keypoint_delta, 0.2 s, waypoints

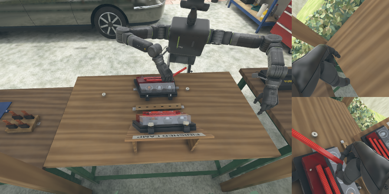R 135 685 701, 2 100 1, 64 -1 -76, 1, tips 18 35 106, 19 57 108, 7 45 62, -10 42 56, -22 42 51. L 671 710 494, 0 100 0, 21 0 98, 47, tips 15 -5 125, 15 -89 126, 6 -43 74, -10 -40 66, -21 -39 60. Base. Camera 783, 0 77 63, 100 1 0

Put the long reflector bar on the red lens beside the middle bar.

R443500523505500499493500502t502520487i504481486m500499501r500499501l500500500 L500500500t500500500i500500500m500500500r500500500l500500500 B500500500
